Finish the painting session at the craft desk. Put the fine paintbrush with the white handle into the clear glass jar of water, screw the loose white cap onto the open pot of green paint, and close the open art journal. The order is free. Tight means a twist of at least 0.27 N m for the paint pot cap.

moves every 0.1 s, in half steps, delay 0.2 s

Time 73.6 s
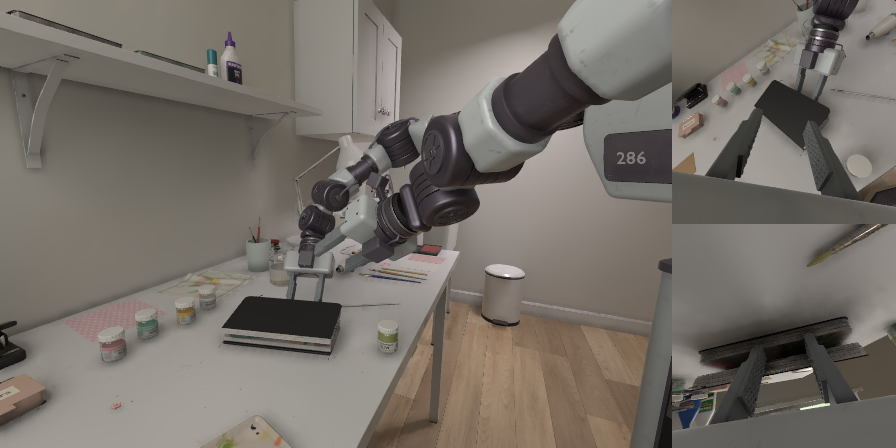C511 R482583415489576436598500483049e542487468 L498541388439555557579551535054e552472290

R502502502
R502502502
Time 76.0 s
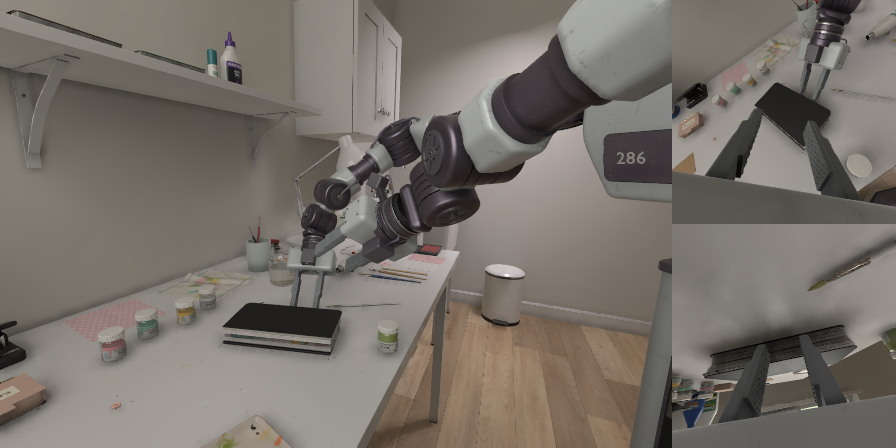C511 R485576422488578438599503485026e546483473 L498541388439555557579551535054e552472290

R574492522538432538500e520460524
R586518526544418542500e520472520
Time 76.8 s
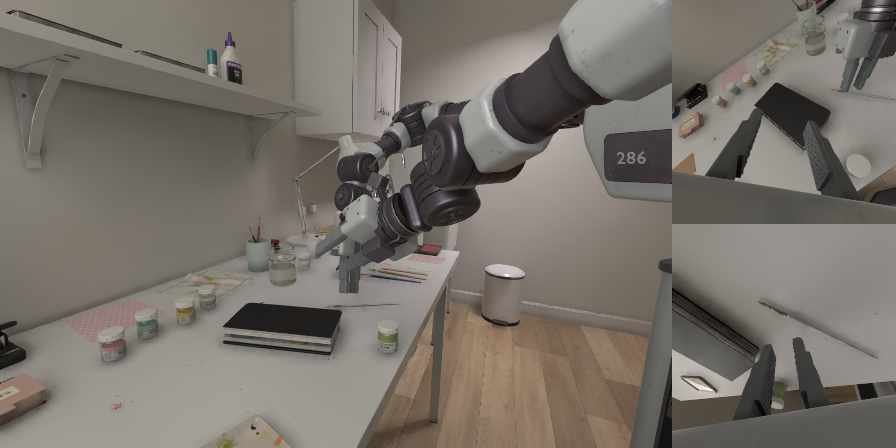C511 R514579433496597476550523583023e555472482 L499541388439555557579551535054e552472290

R582516528536408506500
R566514522528424502500
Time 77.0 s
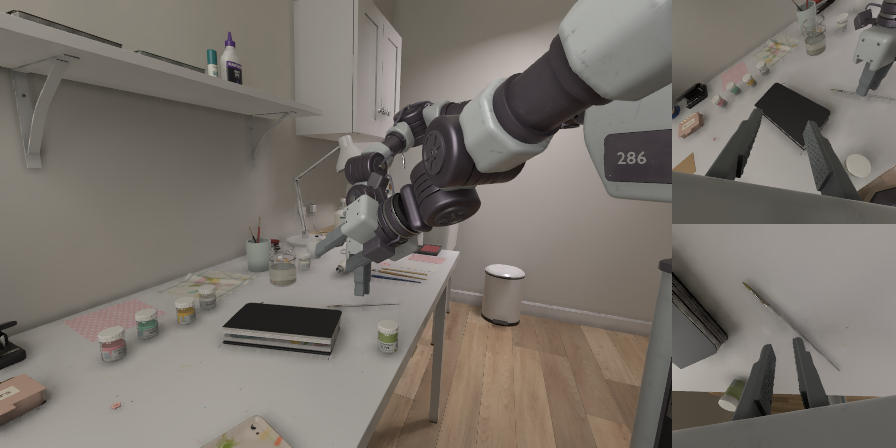C511 R522580436498599487521513597023e556472482 L499541388439555557579551535054e552472290

R550510516522444500500
R528504510512470500500
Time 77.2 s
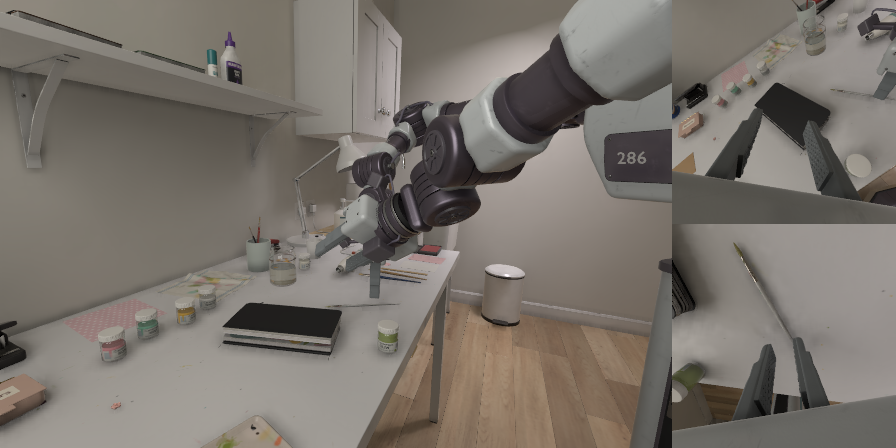C511 R527581437499600494502506600023e555473482 L499541388439555557579551535054e552472290

hold
R504498500
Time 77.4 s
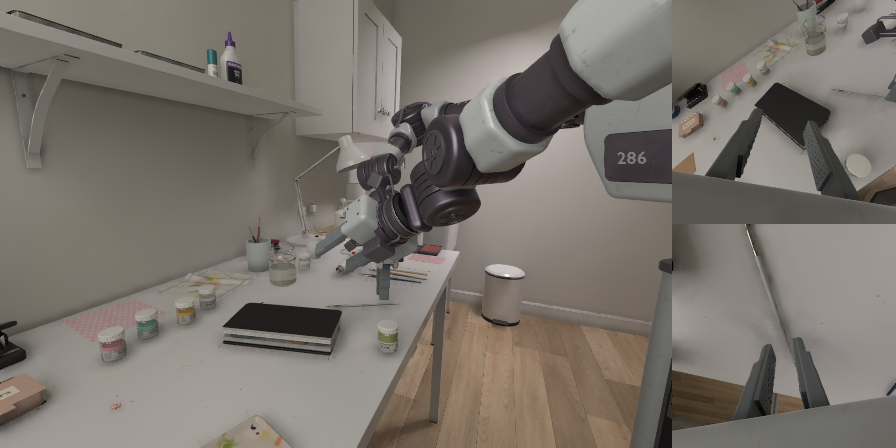C511 R530582439500600499488501599023e554473481 L499541388439555557579551535054e552472290

R502498498500500500500
hold
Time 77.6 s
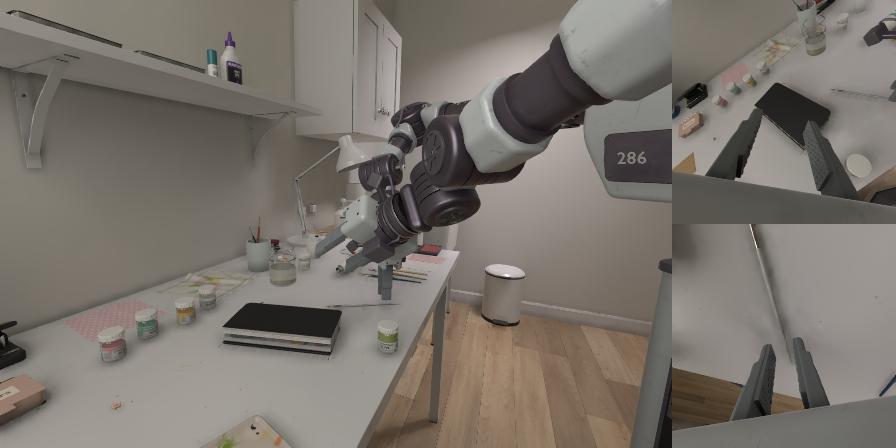C511 R530582439500600499488501599023e554473481 L499541388439555557579551535054e552472290

R500506498
R502520500502498500500
R502528500502496500500
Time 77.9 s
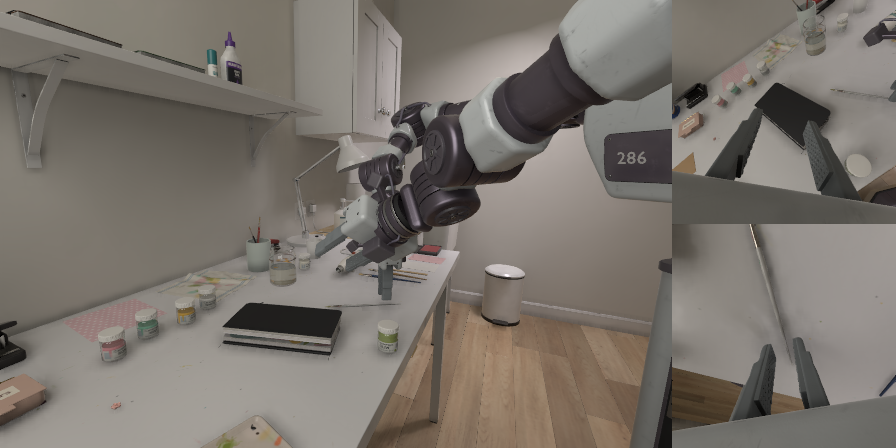C511 R530582439500600499488501599023e554473481 L499541388439555557579551535054e552472290

R502528500
R500518500
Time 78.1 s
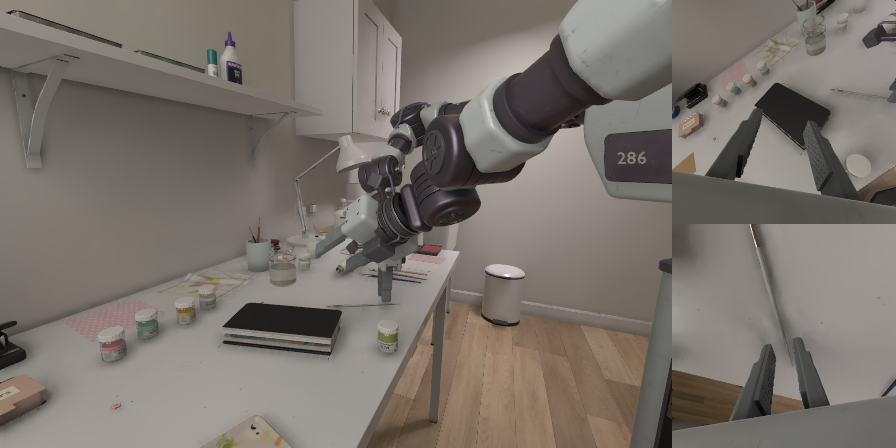C511 R530586439500600500487500599023e552474480 L499541388439555557579551535054e552472290

hold
hold
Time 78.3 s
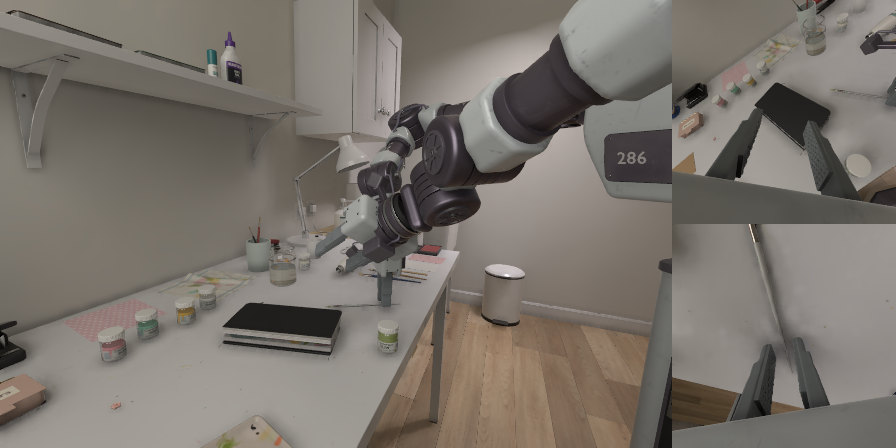C511 R530588439500600500486500599023e551475479 L498541388439555557579551535054e552472290

hold
hold
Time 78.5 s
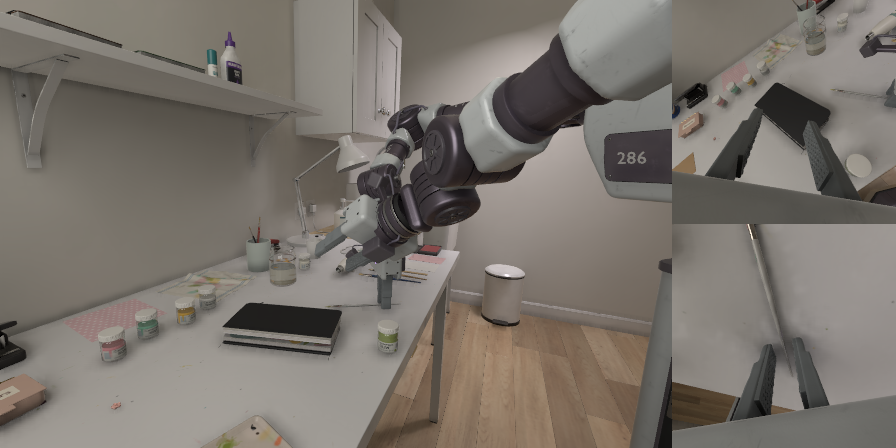C511 R530588439500600500486500599023e551475479 L499540388439555557579551535054e552472290

R502502500500500500477
R502506500
hold
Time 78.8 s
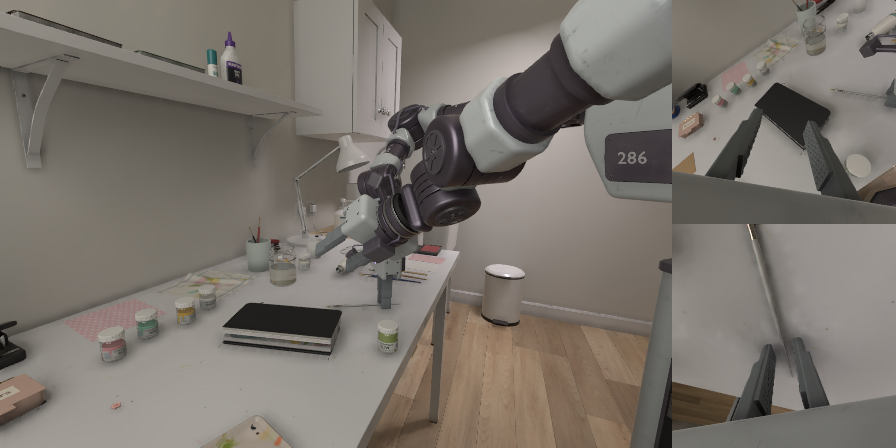C511 R530588439500600500486500599022e552475479 L499541388439555557579551535054e552472290

hold
R502500498
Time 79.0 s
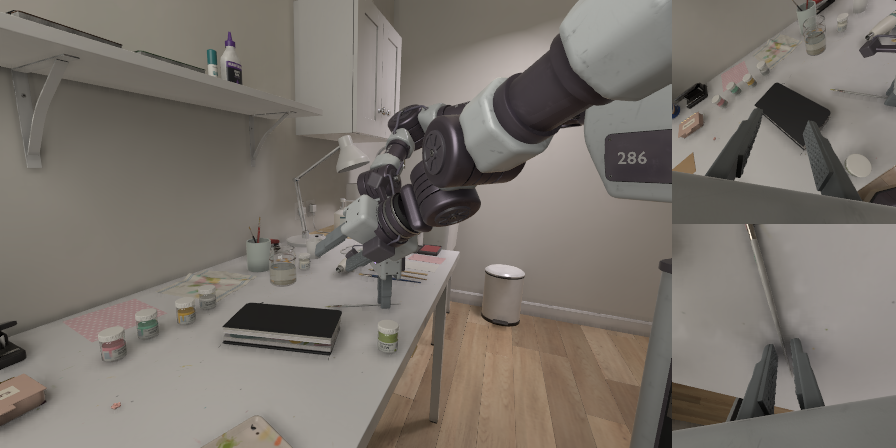C511 R530589439500600500486500599006e551476479 L499541388439555557579551535054e552472290

hold
hold
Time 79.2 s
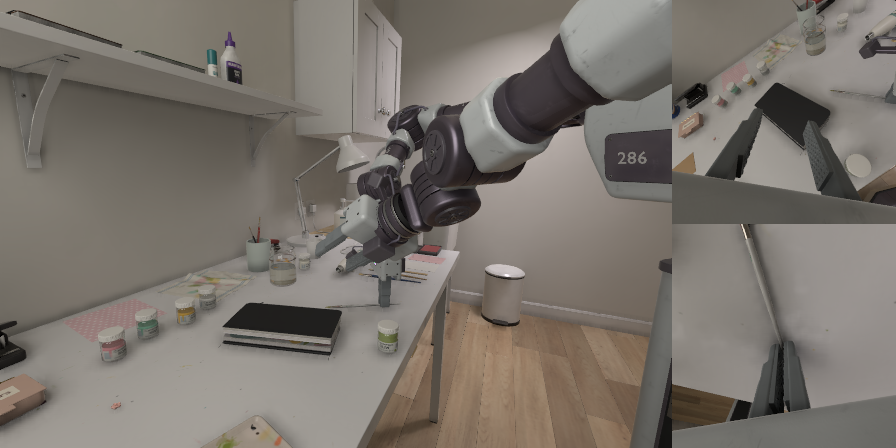C511 R530589439500600500486500599003e551476479 L499541388439555557579551535054e552472290

hold
hold
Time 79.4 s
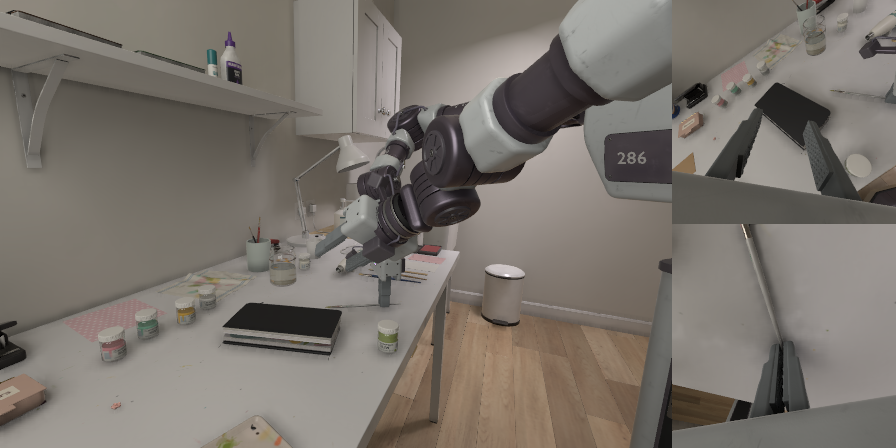C511 R530589439500600500486500599003e551476479 L499541388439555557579551535054e552472290

R494472502500508504500
R482446506498520508500
R452428516494548518500
R428428528490576524500
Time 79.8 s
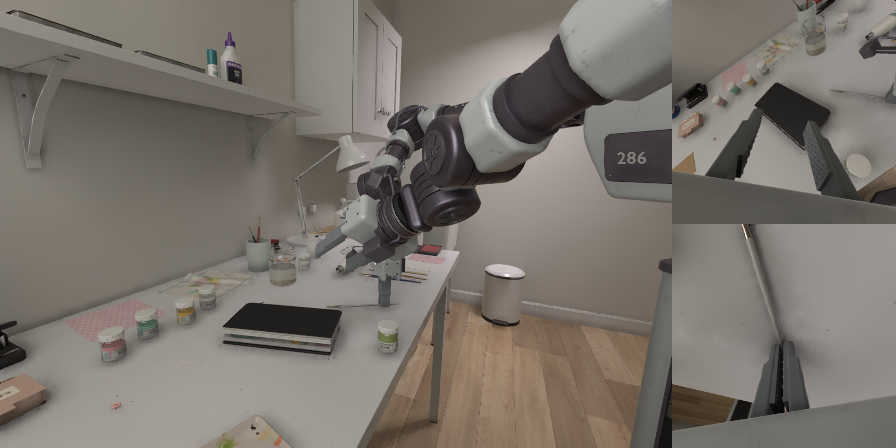C511 R528585439498600499491500600003e554474481 L498541388439555557579551535054e552472290

R408430536484594530500
R404430538478598532500
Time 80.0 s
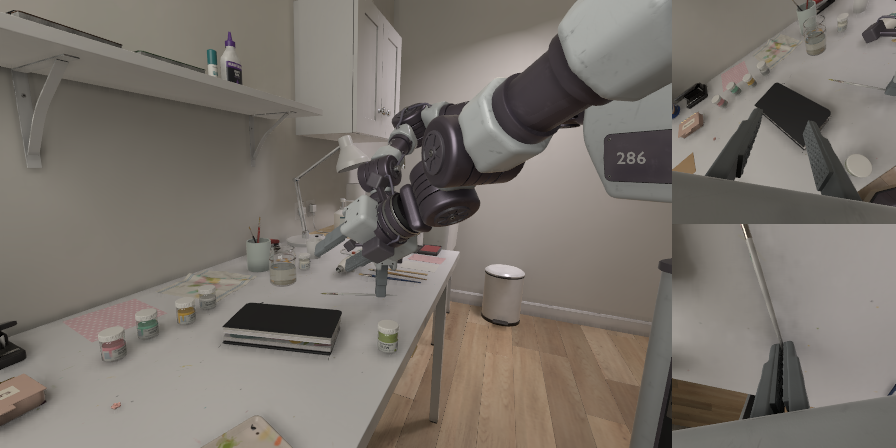C511 R522578442490599498513504599003e559472484 L499540388439555557579551535054e552472290

R404430536472596532500
R406428536466594532500
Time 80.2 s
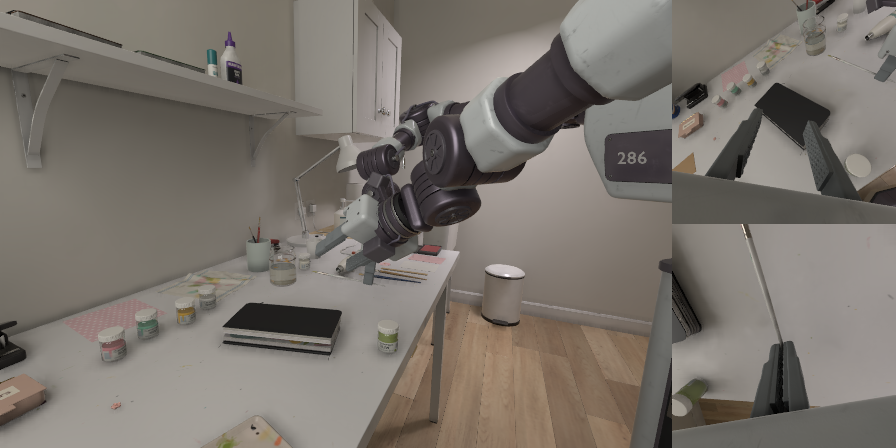C511 R515573444482598497536510593003e564471487 L499540388439555557579551535054e552472290

R406428536462592532500
R408426536456592530500
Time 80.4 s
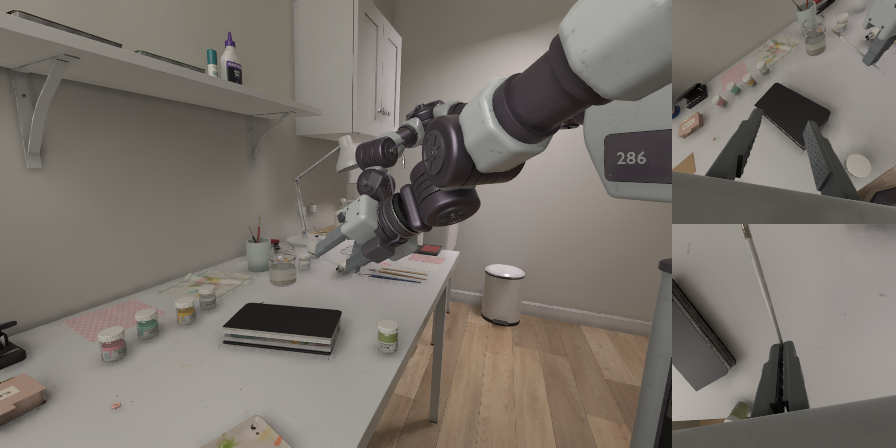C511 R506567448471595495562523575003e568471490 L499541388439555557579551535054e552472290

R408426536450590530500
R408426534444586528500
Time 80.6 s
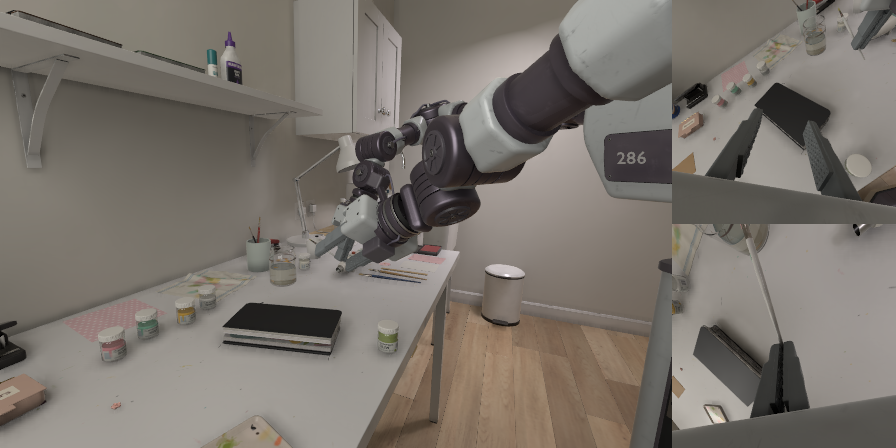C511 R497560452459591493578539550003e572471491 L499541388439555557579551535054e552472290

R408426536440582528500
R408424536436578528500
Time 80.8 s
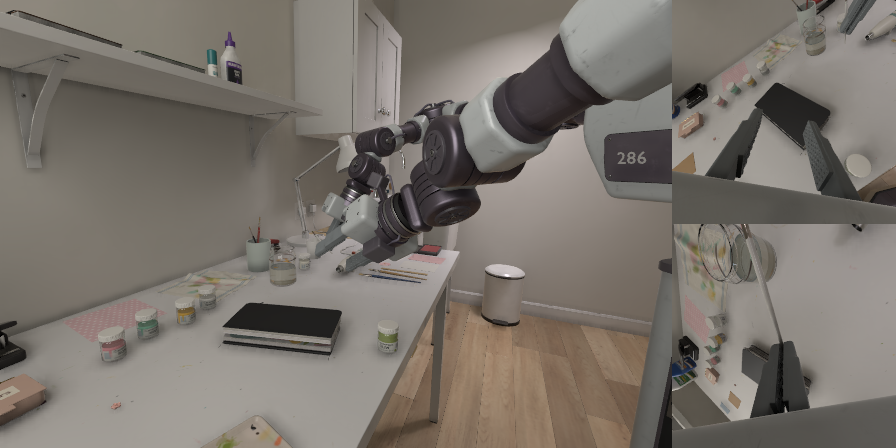C511 R488553455449586492584552518003e575471492 L499541388439555557579551535054e552472290

R408424538432574526500
R408426538426570526500
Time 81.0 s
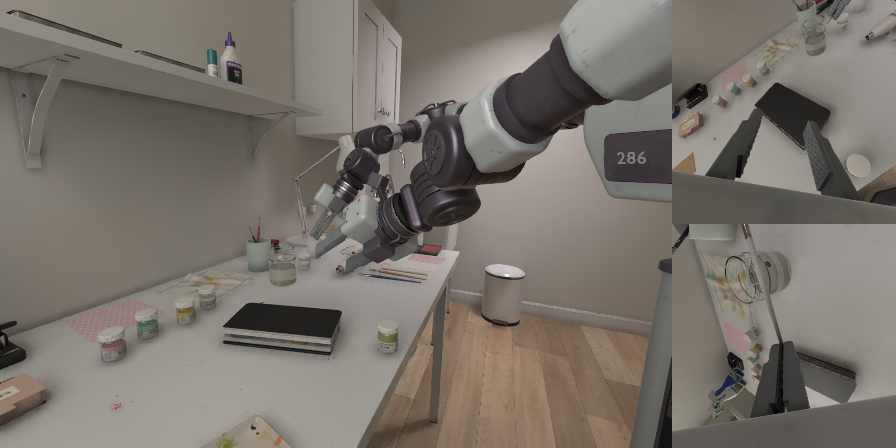C511 R477545459437577490577560477003e576470493 L499541388439555557579551535054e552472290

R408428538422566526500
R406432538418564526500
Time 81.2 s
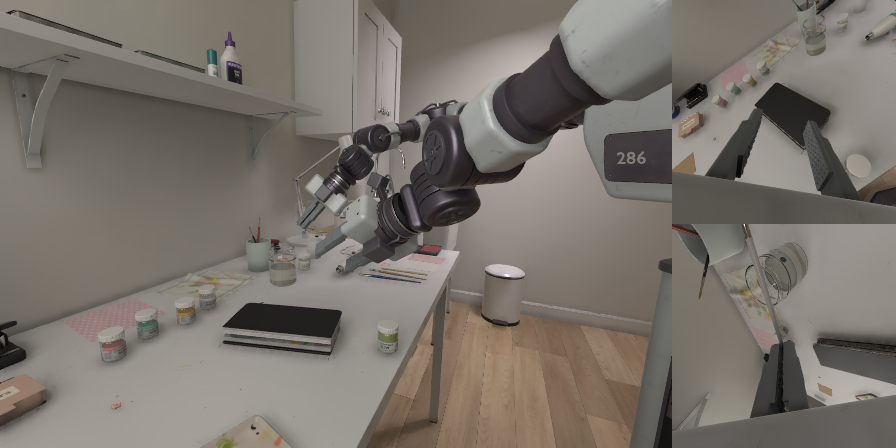C511 R470539462430571489567558454003e576470493 L499541388439555557579551535054e552472290

R406440538416558524500
R408452536418550522500
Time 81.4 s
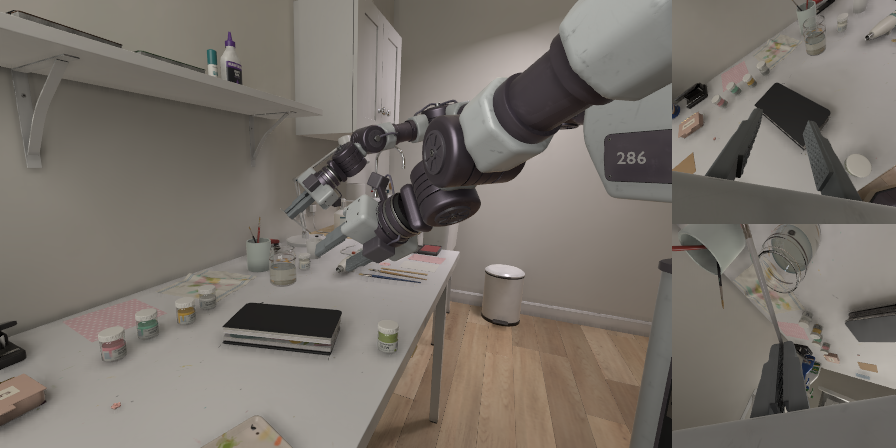C511 R458531467420559487544543421003e574470492 L499541388439555557579551535054e552472290

R426468530432538518500
R446480522450526514500
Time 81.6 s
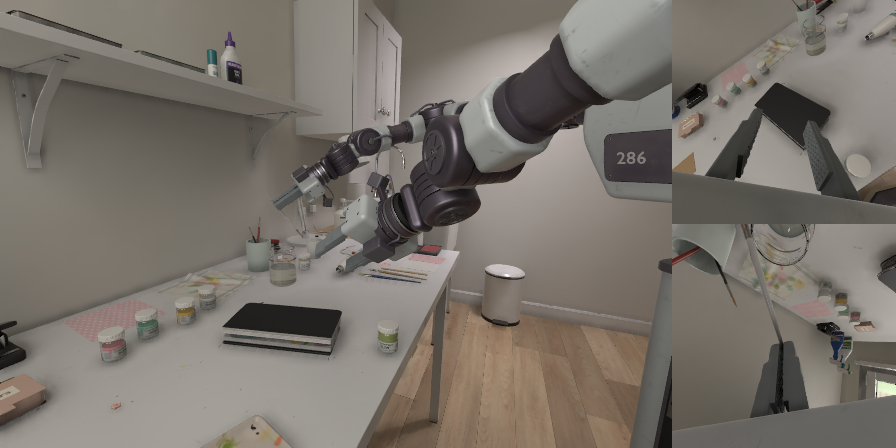C511 R451527470416552487531527409003e571471491 L499541388439555557579551535054e552472290

R474490510472514508500
hold
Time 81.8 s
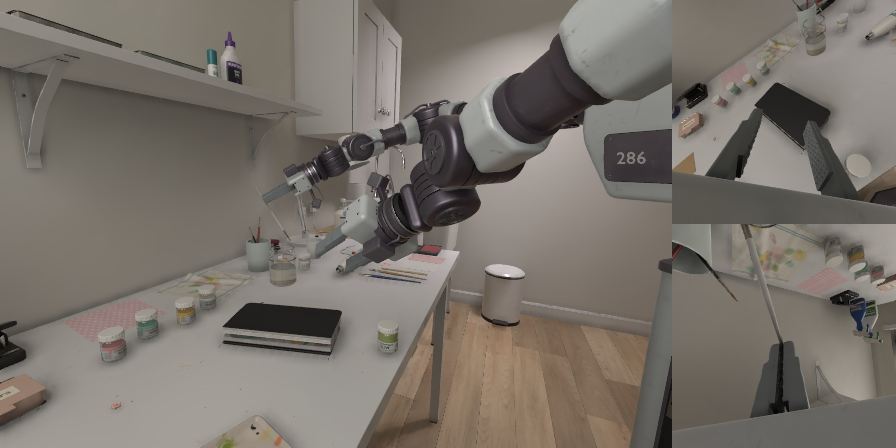C511 R443524473411543487517504402003e567471489 L498541388439555557579551535054e552472290

R502496498
hold
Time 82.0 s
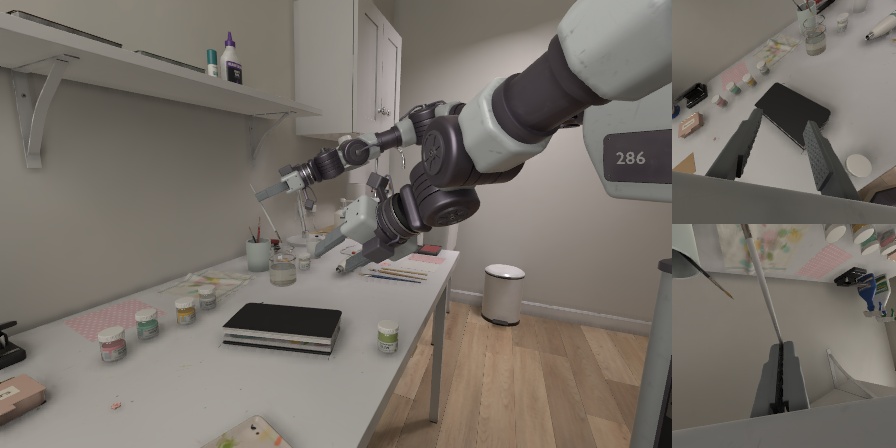C511 R442524474410541487515500401003e566471489 L498541388439555557579551535054e552472290

hold
R510524500
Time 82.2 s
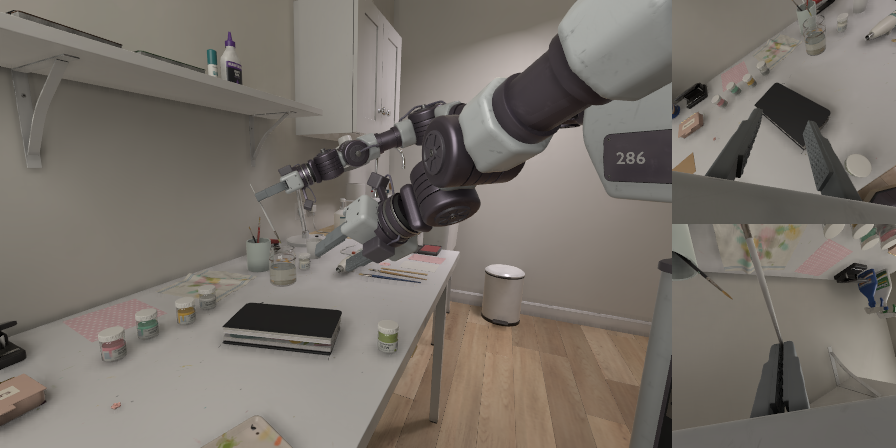C511 R442524474410541487514500401003e566471489 L499540388439555557579551535054e552472290

R518550500
R524570502
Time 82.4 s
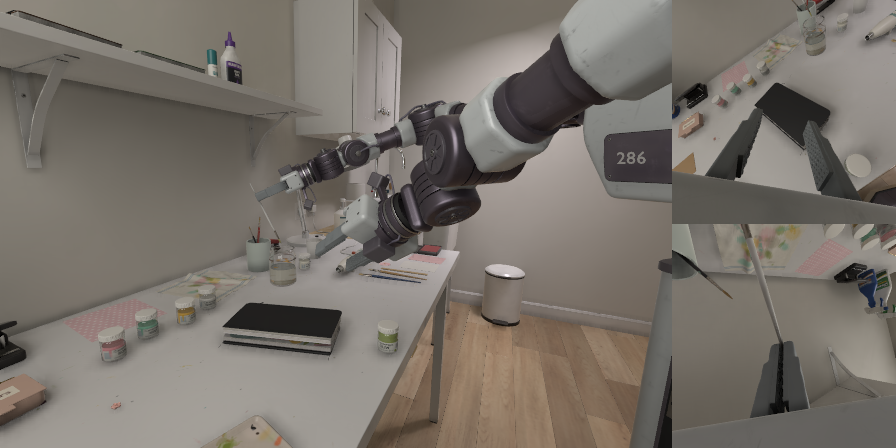C511 R442524474410541487515500401003e566472489 L499541388439555557579551535054e552472290

R522572502500500502500
R520566502
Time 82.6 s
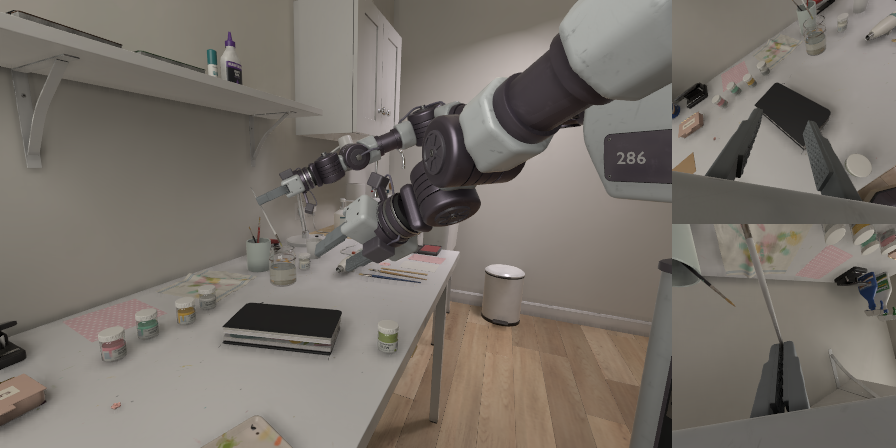C511 R443530474410541487515500401003e566473488 L499541388439555557579551535054e552472290

R518558500500500500500
R516550500
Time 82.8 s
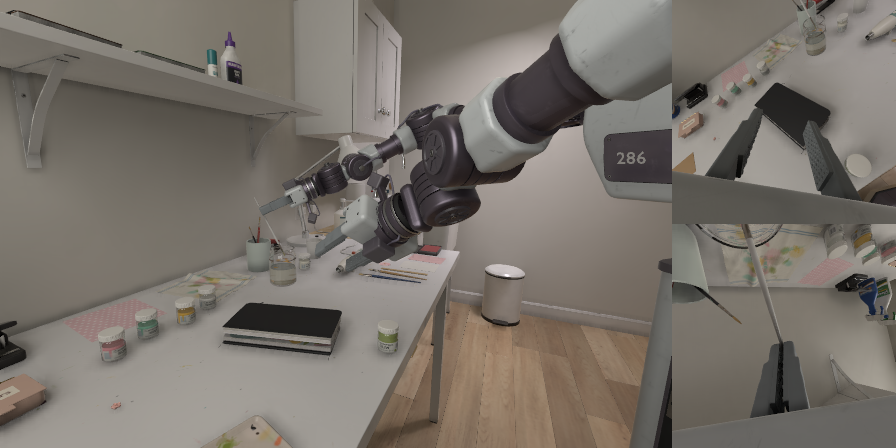C511 R446539475410541487515500401003e564475487 L499541388439555557579551535054e552472290

R516548500500500498500
R516546498
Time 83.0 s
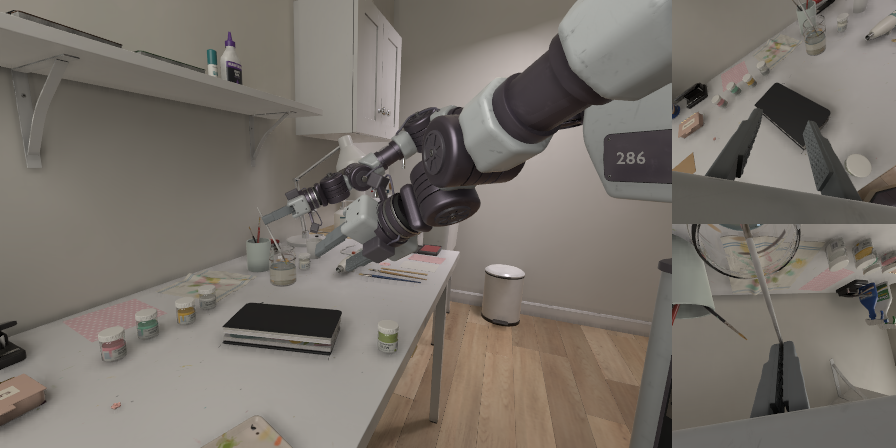C511 R447543475410541487514500401003e563477487 L499541388439555557579551535054e552472290

R514540500
R510524500
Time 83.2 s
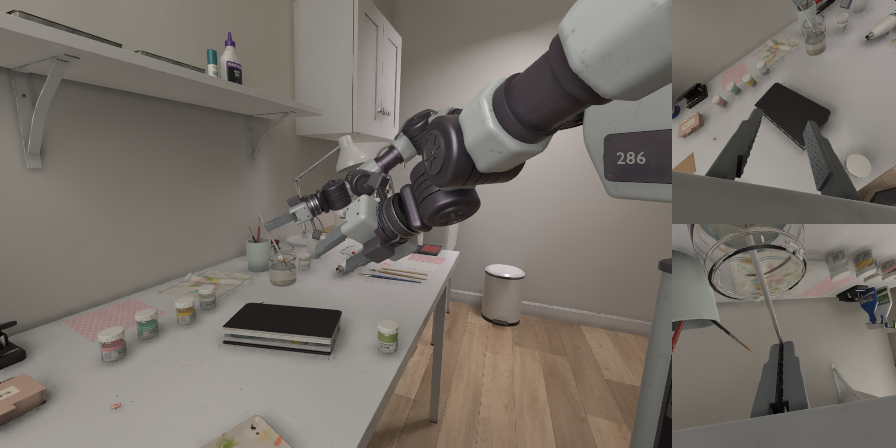C511 R448548475410542487515500401003e562478486 L499541388439555557579551535054e552472290

R504508500
hold
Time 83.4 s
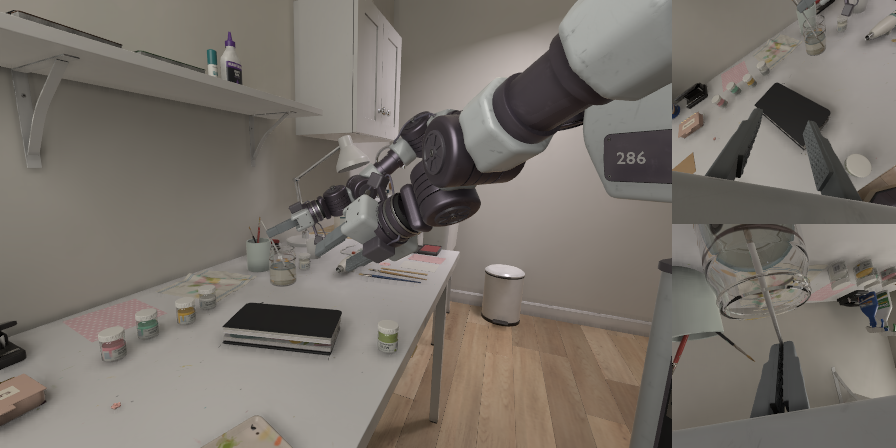C511 R449552475410542487515500401003e561480485 L499541388439555557579551535054e552472290

hold
hold
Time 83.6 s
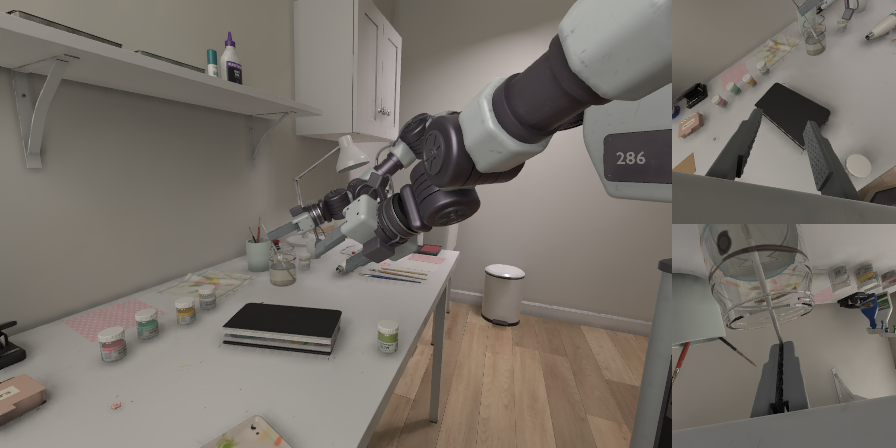C511 R449552475410542487515500401003e561480485 L499541388439555557579551535054e552472290

hold
R504496498500500500540
R506496498500500500540
R506494500500500500540
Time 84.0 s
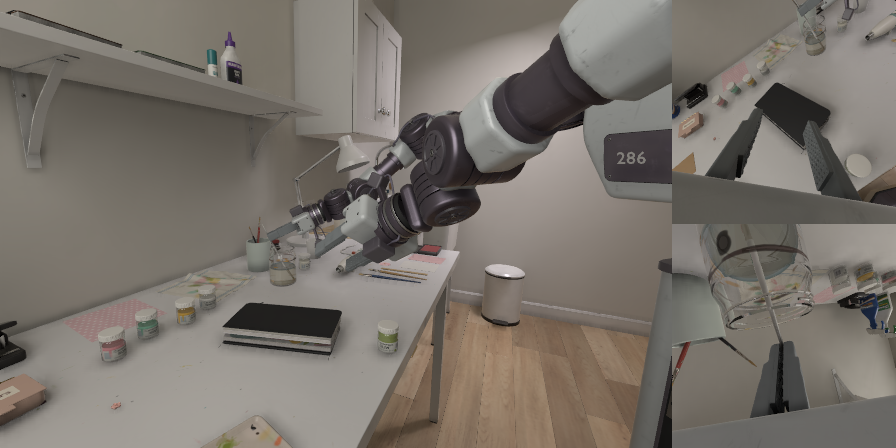C511 R449552475410542487515500401003e561480485 L499541388439555557579551535054e552472290

R510490500500502500540
R528476502500502500540
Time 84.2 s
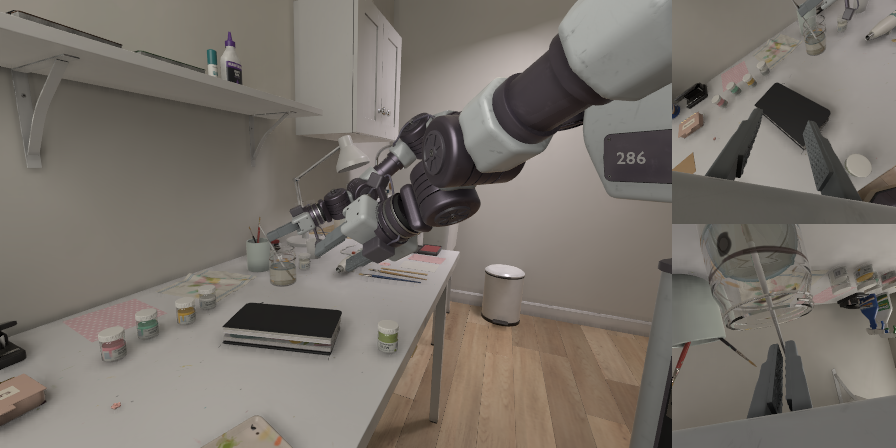C511 R449552475410542487515500401015e561480485 L499541388439555557579551535054e552472290

R550460504500500500540
R570440510502500500538
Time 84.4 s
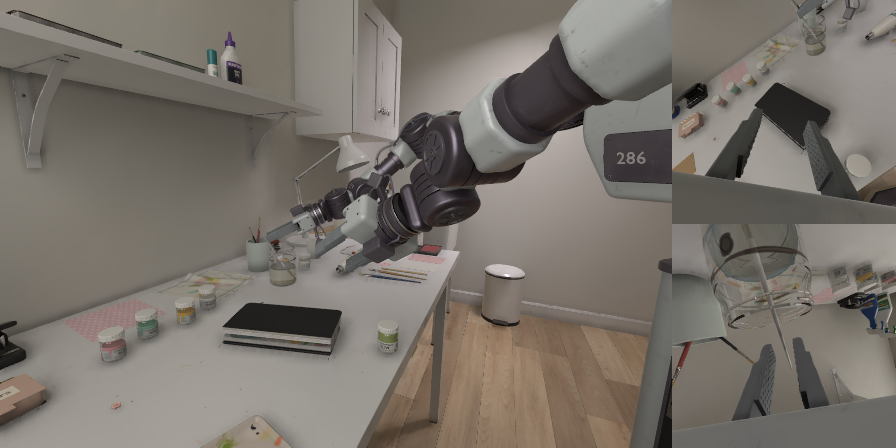C511 R450552475410542487514499401032e563478486 L499541388439555557579551535054e552472290

R582426510
R582416510500500500500
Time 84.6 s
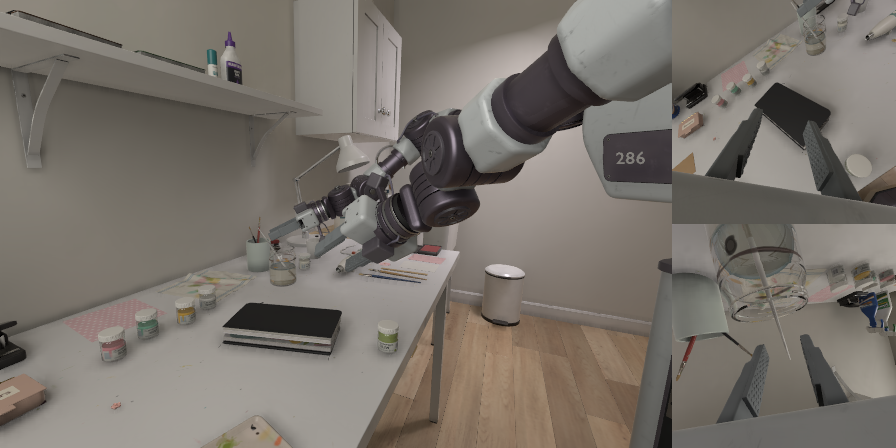C511 R457546476410542487514500401055e570475490 L498541388439555557579551535054e552472290

R576416508e600470530
R560428506e584480522
